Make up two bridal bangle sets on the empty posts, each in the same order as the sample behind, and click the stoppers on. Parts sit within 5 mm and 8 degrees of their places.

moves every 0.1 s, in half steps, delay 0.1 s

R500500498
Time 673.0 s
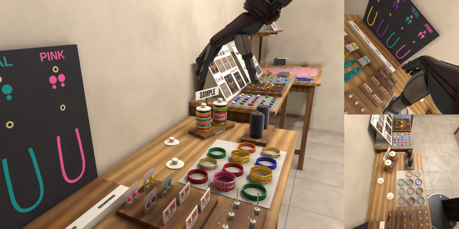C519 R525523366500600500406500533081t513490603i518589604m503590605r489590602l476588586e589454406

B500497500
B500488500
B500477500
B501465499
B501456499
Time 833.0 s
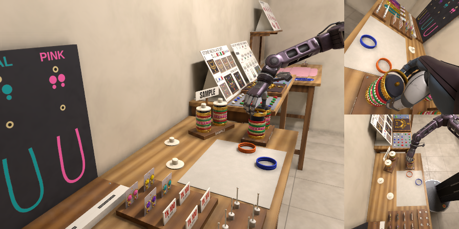C519 R584583491500600500418500442061t513503605i517576605m503575605r490571603l476573591e662512498

R502516498
R500506498
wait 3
R500498498t500505500i500496500m500499500
R500496498t500501500i500500501m500499500
Rt500498500i500502500m500502500r500502500l500502500
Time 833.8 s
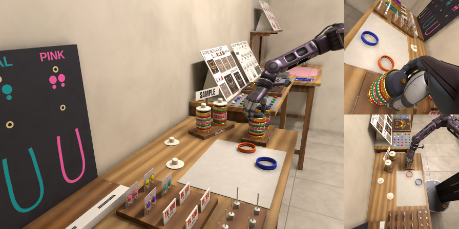C519 R584587491500600500418500442061t513502605i517577605m503575605r490571603l476573591e660513498

R500492498t500496500i500504500m500505500r500505500l500504500
R498474496t500496500i500504499m500505500r500505500l500504499
R489452493500502500500i500504500m500505500r500506500l500504499
R464444477500506500500r500508500l500507497
R436448464500510500500t500499500m500502500l500507497
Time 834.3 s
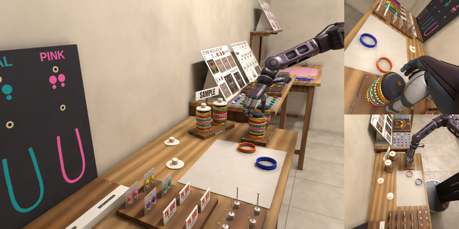C519 R583582490500600500418500443071t513498605i518582605m503580605r489576603l477576591e661512498

R411466450500514500500
R398482443500516500500
R392500438500518500500
R392508438500520500500e389502494
R392516440500520500500e386498487
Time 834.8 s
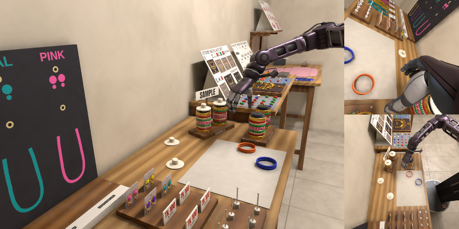C519 R562575479500600500412500453073t513497605i518583605m503582605r489583603l476583588e645512500

R394520440500522502500e387502479
R396528442500522502500
R396530442500522502500
R396534442500522502500
R398538441502522502500
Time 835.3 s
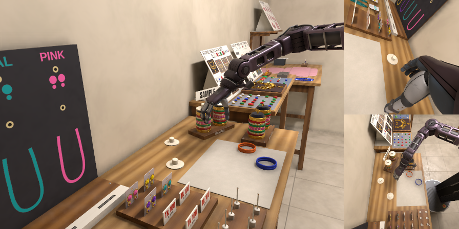C519 R536581465500600500405500469073t513497605i518583605m503582605r489583603l476583588e617514494

R400542443502520502500
R400546445500518502500
R403548447500518500500
R407548449500516500500
R424540457502512502500
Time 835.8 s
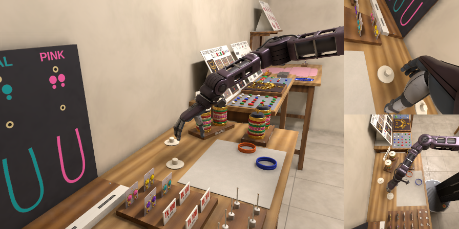C519 R511591451501600499401501485073t513497605i518583605m503582605r489583603l476583588e593523476

R443532469
R470518485502504502500
hold
R500502500
hold
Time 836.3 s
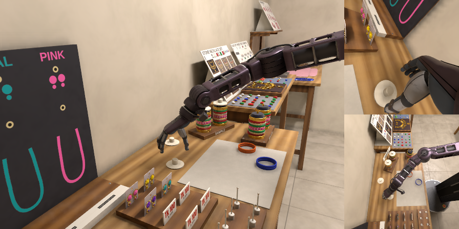C519 R499598445500600500400500491073t513497605i518583605m503582605r489583603l476583588e583530461

hold
R502514498t500511500i500488500m500488500r500490499l500491503
R504532500l500490503
R504546502t500510500i500489500m500488500r500489500
R502550502t500509500i500490500m500490500r500489500l500492501
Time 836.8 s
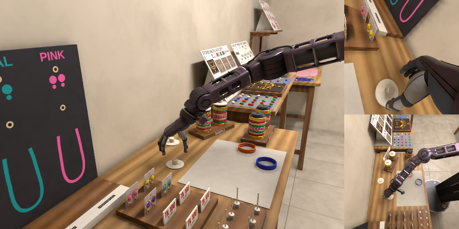C519 R499601445500600500400500491057t513504605i518574606m503574606r489575602l477576591e583532459

R502544498t500508500i500496500m500495500r500495500l500493500
R500534498t500503500i500496500m500495500r500495500l500494500
R500518498t500503500i500497500r500497500l500497500
hold
R502502498t500507499i500495499m500497499
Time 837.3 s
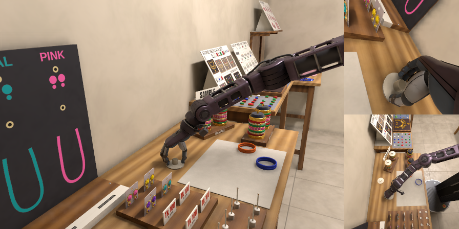C519 R499610445500600500400500491040t513512605i518566606m503564605r490566602l476567591e582539453

Rt501512498i500493499m500496499
Rt500501500i500501500m501500500
Rt500510500i500490500m500490500r500488500l500487500
Rt500504499i500497499m500499500r500492500l500492500
Rt501518495i500490498m500495499r500493500l501493500
